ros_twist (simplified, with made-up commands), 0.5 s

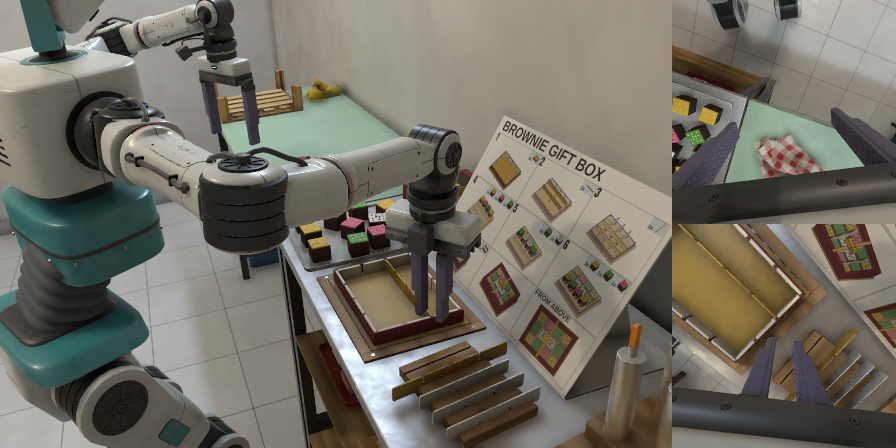R 304 -562 71, 0 0 -100, 14 -99 0, 23. L 435 67 196, 0 0 -100, 0 100 0, 128. Base. Camera -307 -999 620, 62 64 -47, 69 -72 -8

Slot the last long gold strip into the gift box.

right_twist: {linear: {x: -0.056, y: -0.081, z: 0.001}, angular: {x: 0.00, y: 0.00, z: -0.71}}
right_gripper: {position: 0.023}
left_twist: {linear: {x: 0.000, y: 0.000, z: 0.000}, angular: {x: 0.00, y: 0.00, z: 0.00}}
left_gripper: {position: 0.128}
cmd_vel: {linear: {x: 0.000, y: 0.000}, angular: {z: 0.000}}
